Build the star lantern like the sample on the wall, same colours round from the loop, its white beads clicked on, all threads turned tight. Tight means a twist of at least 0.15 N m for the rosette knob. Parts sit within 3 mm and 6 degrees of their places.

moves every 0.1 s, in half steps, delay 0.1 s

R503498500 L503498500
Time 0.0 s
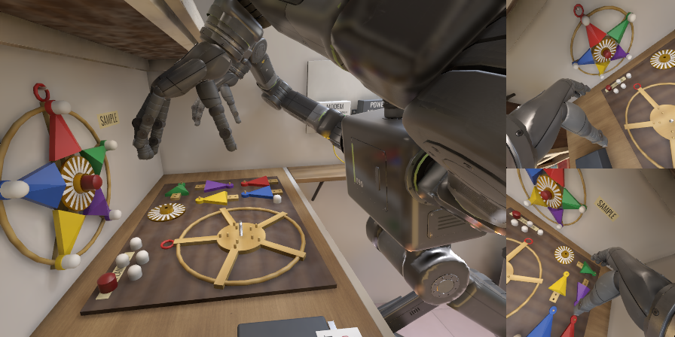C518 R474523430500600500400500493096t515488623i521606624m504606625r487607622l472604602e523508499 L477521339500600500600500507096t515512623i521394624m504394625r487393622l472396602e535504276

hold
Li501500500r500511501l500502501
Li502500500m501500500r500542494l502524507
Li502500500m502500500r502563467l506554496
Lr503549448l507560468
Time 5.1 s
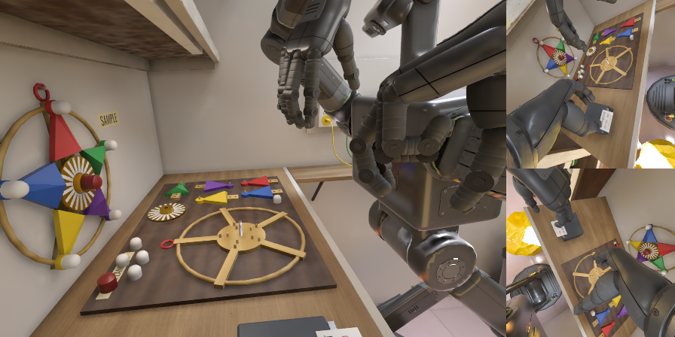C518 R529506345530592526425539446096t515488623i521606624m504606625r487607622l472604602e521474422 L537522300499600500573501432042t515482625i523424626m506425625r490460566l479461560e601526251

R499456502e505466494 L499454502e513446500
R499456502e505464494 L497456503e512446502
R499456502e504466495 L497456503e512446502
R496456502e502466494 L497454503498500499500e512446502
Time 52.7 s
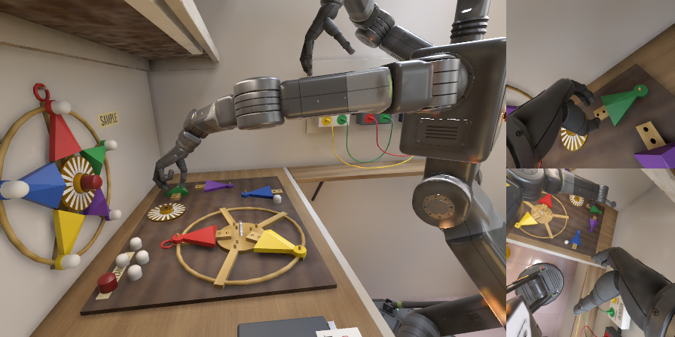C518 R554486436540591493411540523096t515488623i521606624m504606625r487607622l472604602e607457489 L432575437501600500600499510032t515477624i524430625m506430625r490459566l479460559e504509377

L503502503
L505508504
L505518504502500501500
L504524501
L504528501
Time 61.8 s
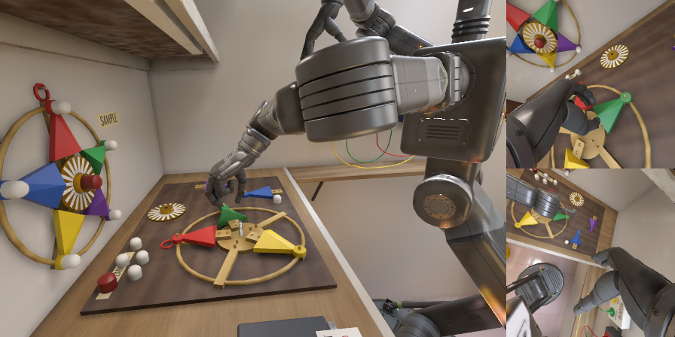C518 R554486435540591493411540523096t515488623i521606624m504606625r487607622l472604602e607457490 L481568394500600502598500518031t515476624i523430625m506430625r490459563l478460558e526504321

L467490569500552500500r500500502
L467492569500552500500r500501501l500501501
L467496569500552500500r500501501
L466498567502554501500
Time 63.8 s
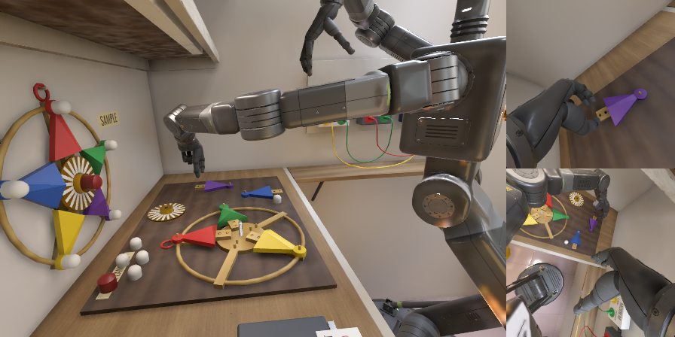C518 R554486436540591493411540523096t515488623i521606624m504606625r487607622l472604602e607457489 L449571456501600500505500400032t515477624i523430625m506430625r490460566l479461560e505514379

L502512501
L503504500
hold
hold
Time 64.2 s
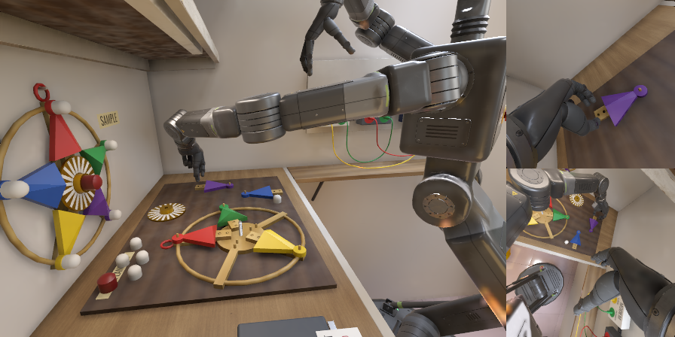C518 R554486436540591493411540522096t515488623i521606624m504606625r487607622l472604602e607457489 L449574456500600500504500400032t515477624i523430625m506430625r490460566l479461560e505516382

hold
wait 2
L505496497
hold
hold
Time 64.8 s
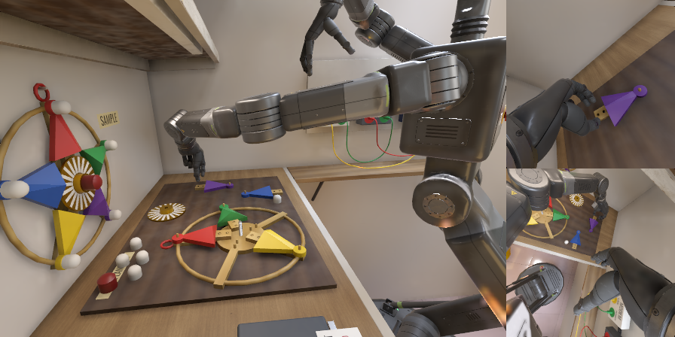C518 R554486436540591493411540522096t515488623i521606624m504606625r487607622l472604602e607457489 L449574456500600500504500400032t515477624i523430625m506430625r490460566l479461560e505516381

hold
L504502501
L504510501
L504520501e501506506
L504528501e502508507
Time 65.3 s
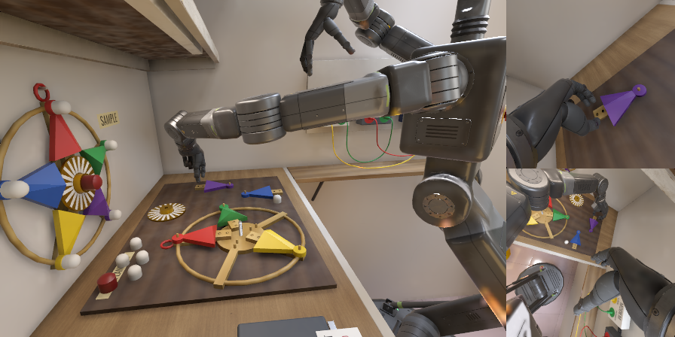C518 R554486436540591493411540522096t515488623i521606624m504606625r487607622l472604602e607457489 L450575456500600500504500400032t515477624i523430625m506430625r490460566l479461560e505516381

L503528500
L504524498
L503516500
L504508501
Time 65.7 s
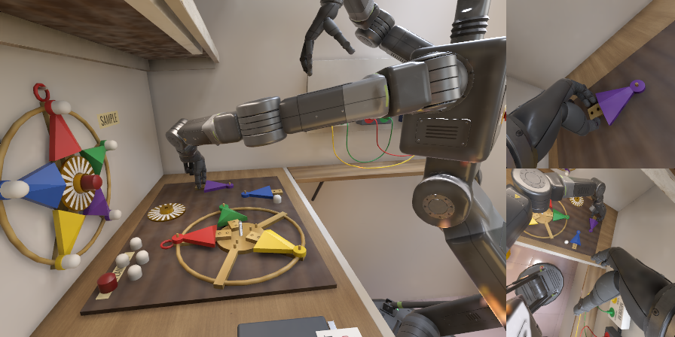C518 R554486436540591493411540522096t515488623i521606624m504606625r487607622l472604602e607457489 L450581456500600500504500400032t515477624i523430625m506430625r490460566l479461560e505518382

L504502501
hold
hold
hold
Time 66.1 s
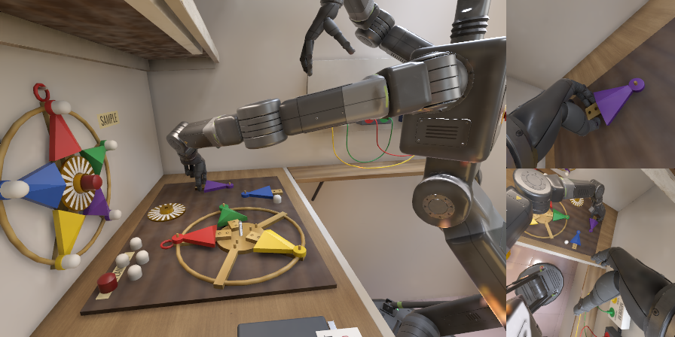C518 R554486436540591493411540522096t515488623i521606624m504606625r487607622l472604602e607457489 L450583456500600500504500400032t515477624i523430625m506430625r490460566l479461560e505519383

Lt500496500i500504500m500504500
hold
Li500504500m500504500
Lt500502500i500505500m500504500
Lt500497500i500501500m500501500
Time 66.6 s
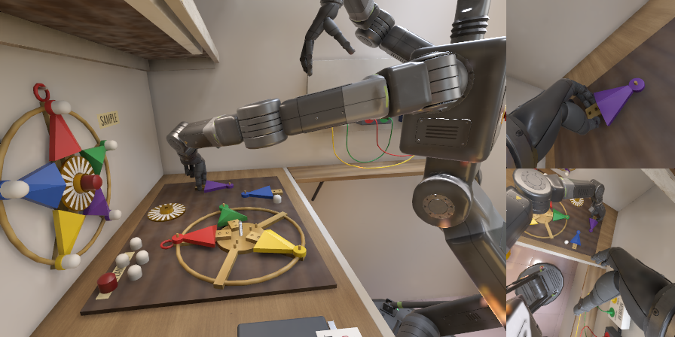C518 R554486436540591493411540522096t515488623i521606624m504606625r487607622l472604602e607457489 L450583456500600500504500400026t515475624i524434625m506434625r490460566l479461560e505519383

Lt501490498i500503499m500503499r500500498l500499498
Lt502482496i499505498m500505498r500500497l501500497
Li499507498m500506497r500500497l501500497
L503494500t501484496i499509498m499508497r500500497l501500497
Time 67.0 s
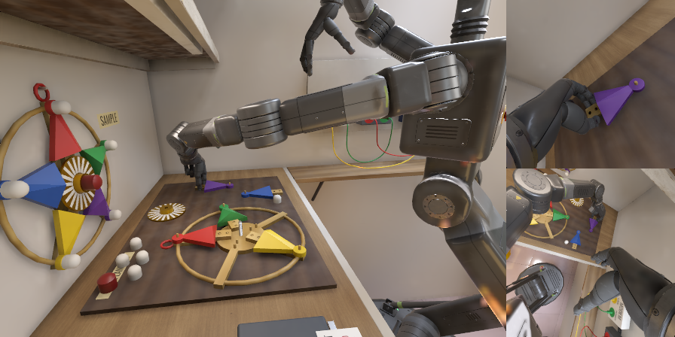C518 R554486436540591493411540522096t515488623i521606624m504606625r487607622l472604602e607457489 L450583456500600500504500400023t515472624i524434625m507434625r490460563l479461557e505519383

L503486500m499509497r500500497
L504474498r500500497l500500498
L505462497500498500500r500500497l500500498
L511452486500496500500
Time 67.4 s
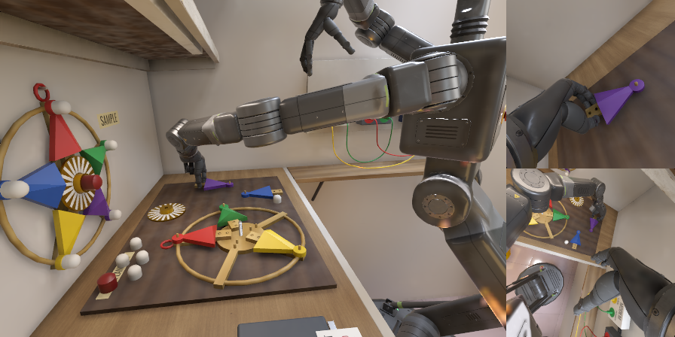C518 R554486436540591493411540522096t515488623i521606624m504606625r487607622l472604602e607457489 L450580456500600500504500400021t515472624i524436625m506436625r490460560l479461554e505518382

L520442472500492500500m500507498r500499498l500499498
L532442454500488500500
L545452436500484500500
L554464421500480500500t501484495r499499499l500499499e519470381
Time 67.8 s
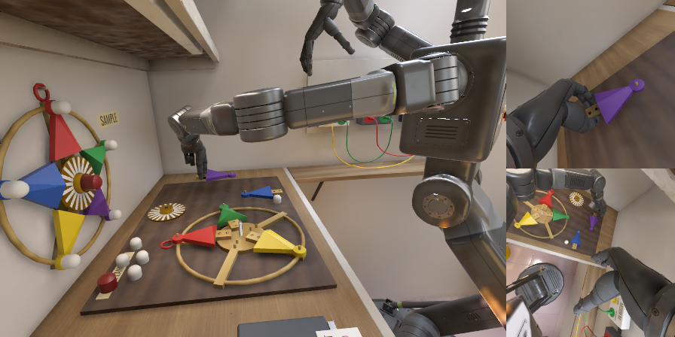C518 R554486436540591493411541522096t515488623i521606624m504606625r487607622l472604602e607457489 L454569449500600500511500401021t515472624i524436625m506436625r490459558l479460552e505513370

L561476413501476498500e531468376
L565486411501476498500
L567496408500476497500r500499499l500499499
L569496406498476499500
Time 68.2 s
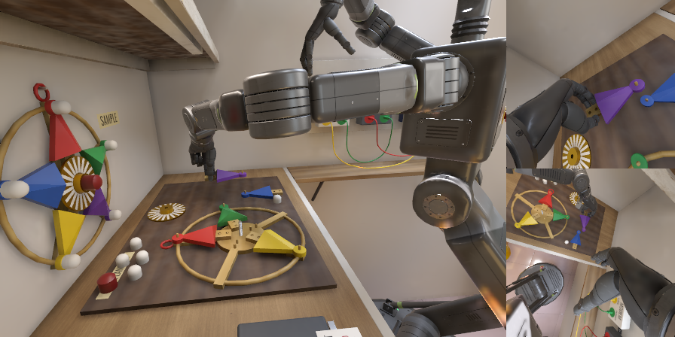C518 R554486435540591493411541522096t515488623i521606624m504606625r487607622l472604602e607457489 L465566431500600500526500404020t515471624i524436625m506436625r490458557l478459551e510507346

L569498406500474500500
L566498407500474500500
L566498407501476498500
L565498408500476497500
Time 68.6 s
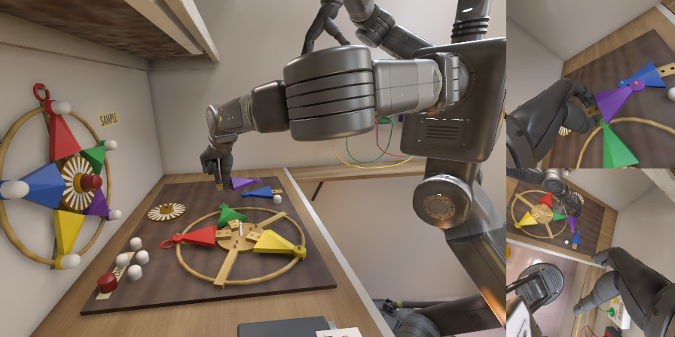C518 R554486435540591493411540522096t515488623i521606624m504606625r487607622l472604602e607457490 L480566410499600501545501411020t515471624i524436625m506436625r490458556l478458551e527503321

L565498408498476499500
L563500410498476499500e591480435
L559504414498476499500e593480439
L552514426498480499500e581486455
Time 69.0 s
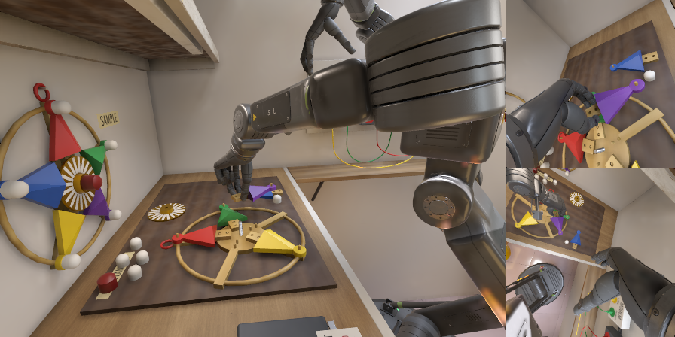C518 R554486435540591493411540523096t515488623i521606624m504606625r487607622l472604602e607458489 L491566393500600500558500419020t515471624i524436625m506436625r490458556l478458551e540499310

L539524446500486500500
L526538465498490499500
L511538483
L505534497
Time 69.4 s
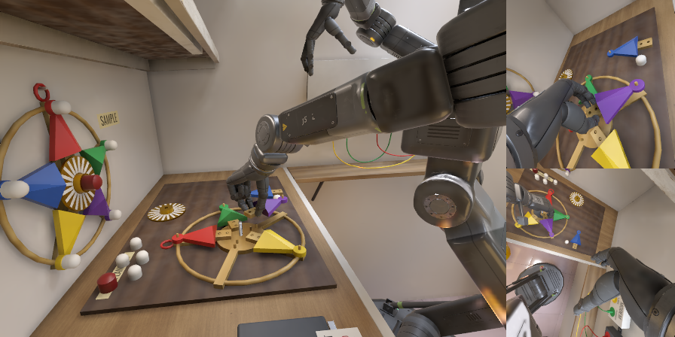C518 R554486435540591493411540523096t515488623i521606624m504606625r487607622l472604602e607457490 L498571383500600500566500425020t515471624i524436625m506436625r490458556l478458551e553497303

L502524501
L500514503
hold
hold
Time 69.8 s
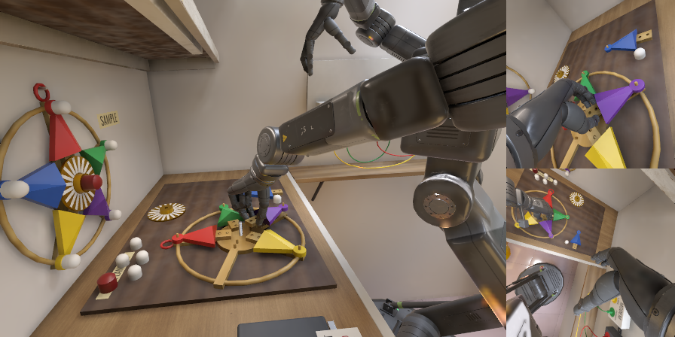C518 R554486435540591493411540523096t515488623i521606624m504606625r487607622l472604602e607457490 L498576382500600500566500425020t515471624i524436625m506436625r490458556l478458551e552497303

Lt502485496m500508497r500499500
hold
hold
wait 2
L498500506
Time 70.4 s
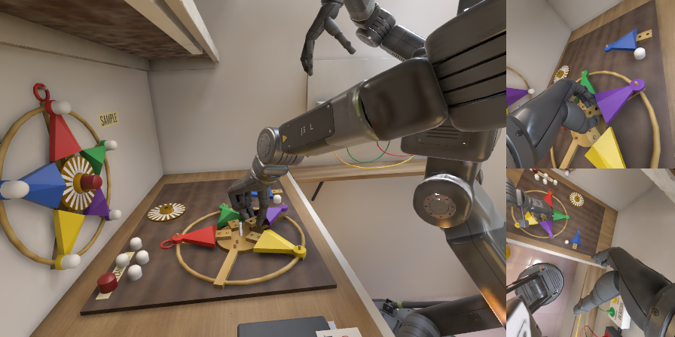C518 R554486435540591493411540523096t515488623i521606624m504606625r487607622l472604602e607457490 L498576382500600500566500425020t515471624i524436625m507436625r490457556l478458551e552497303

hold
hold
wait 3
L500502503
L500506503502500501500
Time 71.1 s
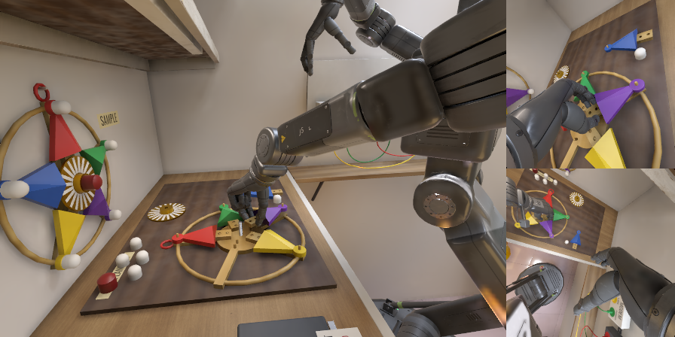C518 R554486435540591493411540523096t515488623i521606624m504606625r487607622l472604602e607457490 L498576383500600500566500425020t515471624i524436625m507436625r490457556l478458551e551497304

L500508503
L500508503
L502508504
L502510504
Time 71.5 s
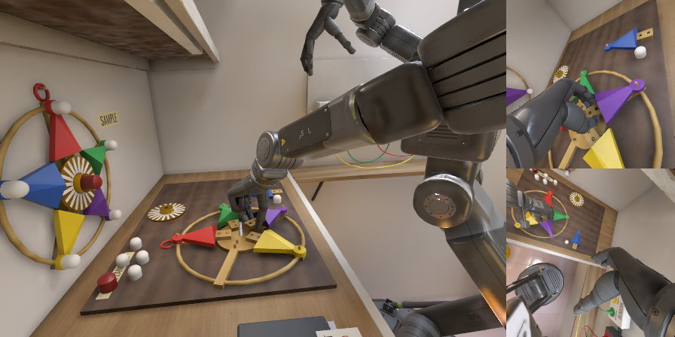C518 R554486435540591493411540523096t515488623i521606624m504606625r487607622l472604602e607457490 L497578383500600501566501425020t515471624i524436625m507436625r490457556l478458551e551498304

L500510503
L500508503
L500506503
hold
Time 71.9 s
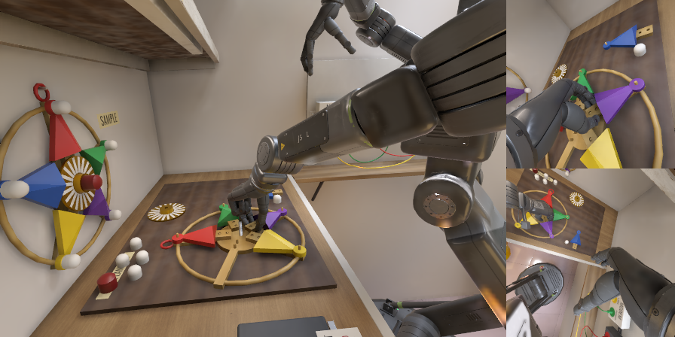C518 R554486435540591493411540523096t515488623i521606624m504606625r487607622l472604602e607457490 L497580383500600501566501425020t515471624i524436625m507436625r490457556l478458551e550498304

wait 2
L500498503
hold
L500500503
hold
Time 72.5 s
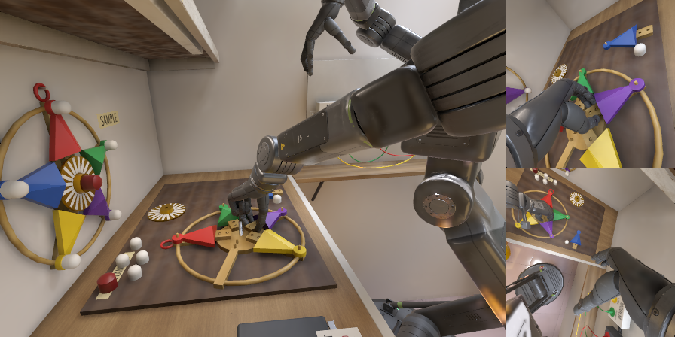C518 R554486435540591493411540523096t515488623i521606624m504606625r487607622l472604602e607457490 L497580383500600501566501425020t515472624i524436625m507436625r490457556l478458551e550498304

L500498503
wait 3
Lt501488497i499506498m499506497
Lt501495499i500502499m500502499
Lt500501500i500499500m500499500
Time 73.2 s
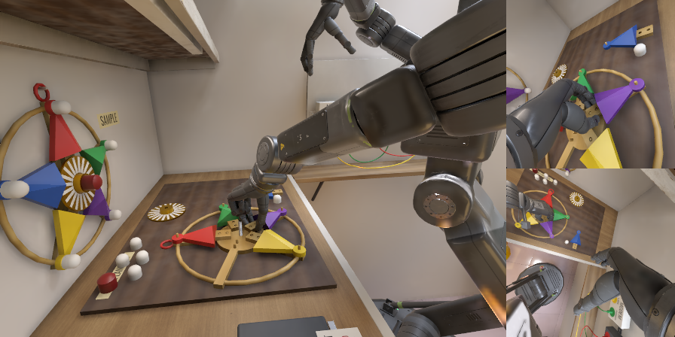C518 R554486435540591493411540523096t515488623i521606624m504606625r487607622l472604602e607457490 L497580383500600501566501425021t515472624i524436625m507436625r490457556l478458551e550498304

Lt500501500i500499500
Lt500501500i500498500m500498500
Lt500502500i500498500m500498500
Lt500503500i500497500m500496500
Lt500503500m500497500
Lt500501500i500498500r500501502l500501502
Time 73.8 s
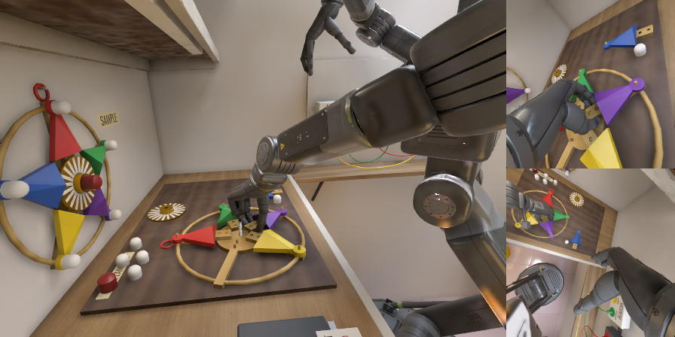C518 R554486435540591493411540523096t515488623i521606624m504606625r487607622l472604602e607457490 L497580383500600501566501425028t515475624i524432625m507432625r490457556l478458551e550498304

Lr500503504l500501503
Li500499500r500502506l501502506
L502492504r500500504l500501504
L502484504r500500503l500500503
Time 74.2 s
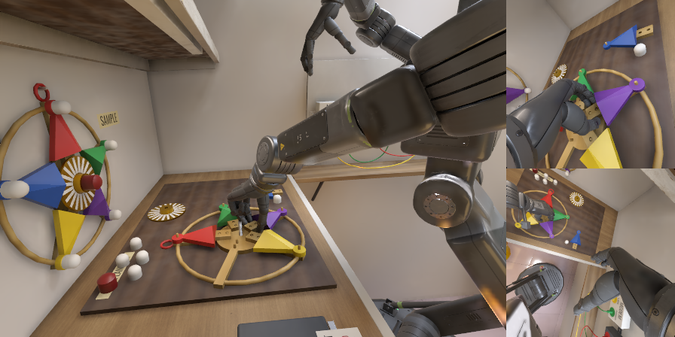C518 R554486435540591493411540523096t515488623i521606624m504606625r487607622l472604602e607457490 L497580383500600501566501425031t515476624i524430625m507430625r490460560l478460554e550498304

L503472505498502499500r500500502l500500502
L506460512498504499500r500500502
L510452532500510500500r500500502
L518448554500516500500r500500502l501500501
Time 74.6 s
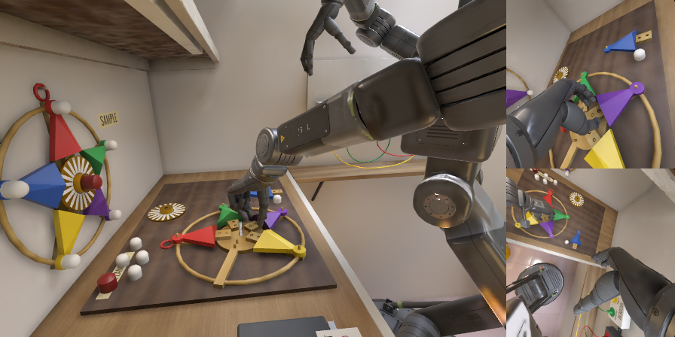C518 R554486435540591493411540523096t515488623i521606624m504606625r487607622l472604602e607457490 L498575384500600500565500424031t515476624i524430625m507430625r490459564l478460558e551497304

L528458582500526500500m499499500
L537470607500534500500
L541484624498540499500l500501501
L543492631498542499500
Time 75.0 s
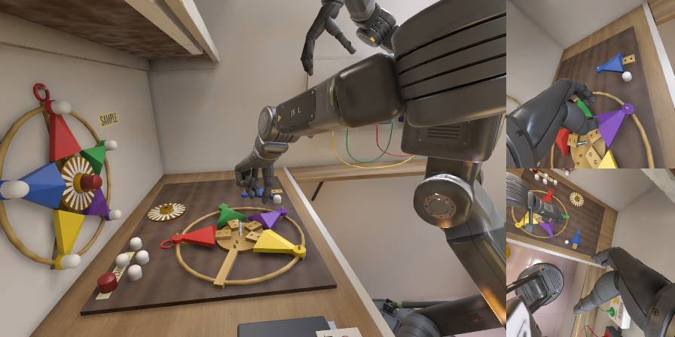C518 R554486435540591493411540523096t515488623i521606624m504606625r487607622l472604602e607457490 L503567398500600500551501414032t515476624i524430625m506429625r490459566l479460559e543498308

L545496632500542500500
L544500629500540500500
L540508612500536500500
L534516595500530500500
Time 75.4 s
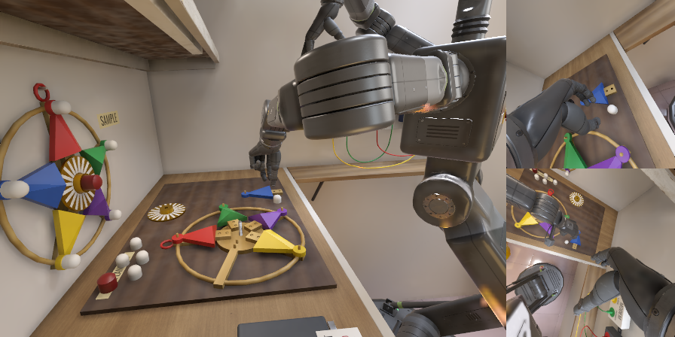C518 R554486435540591493411540523096t515488623i521606624m504606625r487607622l472604602e607457490 L511566424500600500525499403032t515476624i524430625m506429625r490459566l478461560e524504324

L525524564501520498500e461514561
L515528538501512498500
L507524516502506501500
L503518505
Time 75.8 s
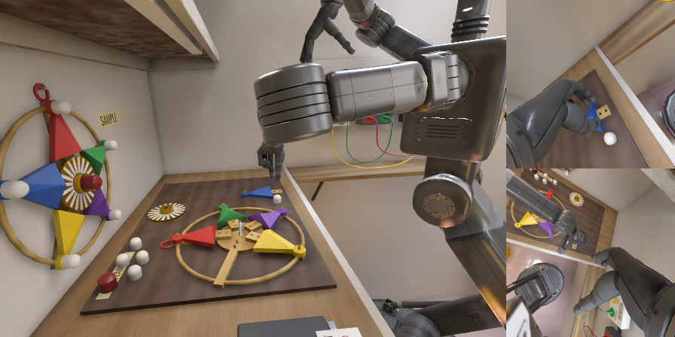C518 R554486436540591493411540522096t515488623i521606624m504606625r487607622l472604602e607457489 L516571438501600499509499400032t515476624i524430625m506429625r490459566l478461560e514508338

L503510503
hold
hold
hold
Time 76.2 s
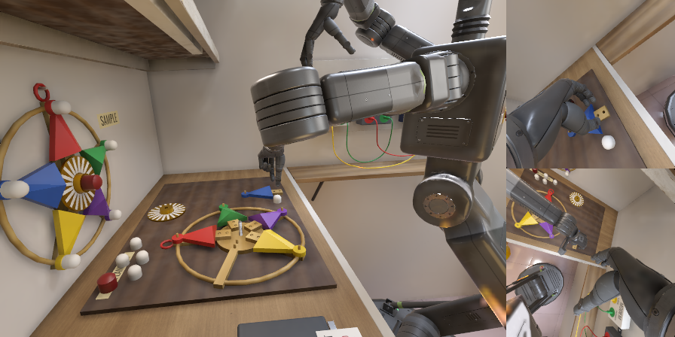C518 R554486435540591493411540523096t515488623i521606624m504606625r487607622l472604602e607457489 L517574439500600500508500400032t515476624i524430625m506429625r490459566l478461560e514509339

hold
L501498498
L503498497
hold
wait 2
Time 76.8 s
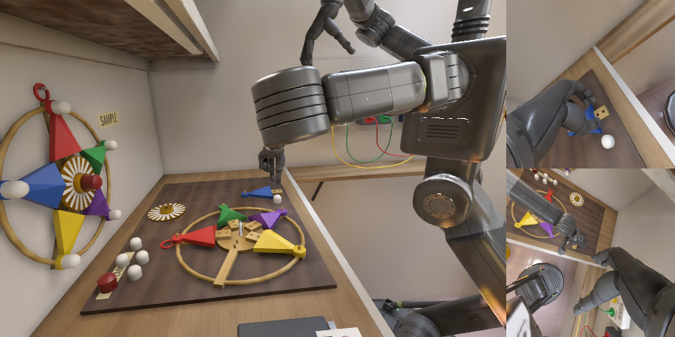C518 R554486435540591493411540523096t515488623i521606624m504606625r487607622l472604602e607457489 L517574439500600500508500400032t515476624i524430625m506429625r490459566l478461560e514508339

L502502501
L503510500
L503522500
L504528501
L504530501
